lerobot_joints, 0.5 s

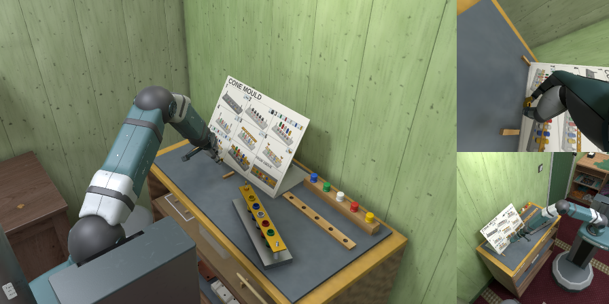R joints 55 58 83 -5 -37, 449 -578 923, -18 -38 -91, 90 -44 1, 5, tips 15 32 124, 16 59 125, 6 44 68. Torso joints 740. Base. Camera -603 150 1918, 64 -47 -60, -60 -80 -1
{"j1.pos": 55.3, "j2.pos": 58.4, "j3.pos": 82.7, "j4.pos": -4.9, "j5.pos": -37.4, "grip.pos": 5, "thumb_x.pos": 15.0, "thumb_y.pos": 31.7, "thumb_z.pos": 124.0, "index_x.pos": 15.7, "index_y.pos": 59.1, "index_z.pos": 125.1, "middle_x.pos": 6.4, "middle_y.pos": 43.8, "middle_z.pos": 67.8, "t1.pos": 740.5, "forward.pos": 0.0, "left.pos": 0.0, "turn_left.pos": 0.0}

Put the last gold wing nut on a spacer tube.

{"j1.pos": 62.8, "j2.pos": 43.7, "j3.pos": 105.4, "j4.pos": -12.4, "j5.pos": -37.4, "grip.pos": 0, "thumb_x.pos": 17.1, "thumb_y.pos": 43.8, "thumb_z.pos": 120.9, "index_x.pos": 17.8, "index_y.pos": 48.0, "index_z.pos": 121.7, "middle_x.pos": 6.5, "middle_y.pos": 44.9, "middle_z.pos": 63.1, "t1.pos": 740.5, "forward.pos": 0.1, "left.pos": 0.0, "turn_left.pos": 0.0}
